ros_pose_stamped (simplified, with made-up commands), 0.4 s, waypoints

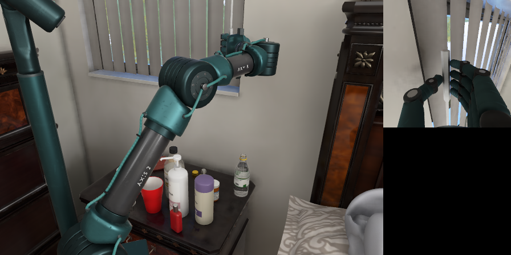R 569 553 1360, 11 99 0, -99 11 0, 13, tips 0 -18 145, 35 13 147, 12 13 147, -12 13 147, -35 13 147. Camera 125 -502 1508, 23 88 -41, 96 -26 -2
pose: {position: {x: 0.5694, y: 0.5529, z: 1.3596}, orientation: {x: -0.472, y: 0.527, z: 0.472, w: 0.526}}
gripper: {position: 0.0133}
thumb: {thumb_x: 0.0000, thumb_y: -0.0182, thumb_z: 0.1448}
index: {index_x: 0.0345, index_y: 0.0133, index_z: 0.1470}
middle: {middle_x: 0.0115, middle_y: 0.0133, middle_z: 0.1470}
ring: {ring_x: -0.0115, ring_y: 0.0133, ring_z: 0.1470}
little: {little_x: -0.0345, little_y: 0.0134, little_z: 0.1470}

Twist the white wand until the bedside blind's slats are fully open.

pose: {position: {x: 0.5696, y: 0.5536, z: 1.3595}, orientation: {x: -0.433, y: 0.559, z: 0.434, w: 0.558}}
gripper: {position: 0.0000}
thumb: {thumb_x: 0.0000, thumb_y: 0.0113, thumb_z: 0.1287}
index: {index_x: 0.0345, index_y: 0.0009, index_z: 0.1420}
middle: {middle_x: 0.0115, middle_y: 0.0009, middle_z: 0.1420}
ring: {ring_x: -0.0115, ring_y: 0.0010, ring_z: 0.1420}
little: {little_x: -0.0345, little_y: 0.0012, little_z: 0.1419}
